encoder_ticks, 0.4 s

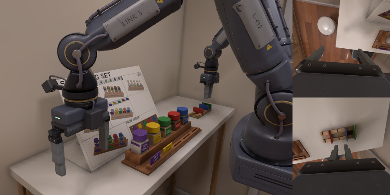R joints -13 26 -34 116 -8 37 1, 385 -309 102, -1 0 -100, -20 -98 0, 20. L joints 8 28 -42 87 4 57 -46, 398 515 158, 0 0 -100, 0 -100 0, 110. Torso joints 577. Base. Camera 59 808 427, 51 -81 -29, -84 -54 3
1895,2339,1657,3366,1955,2469,2056,20,2143,2362,1575,3040,2098,2698,1522,110,577,0,0,2048

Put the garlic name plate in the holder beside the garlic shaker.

2048,2382,1704,3274,1981,2477,1880,20,2143,2362,1575,3040,2098,2697,1522,110,577,0,0,2048
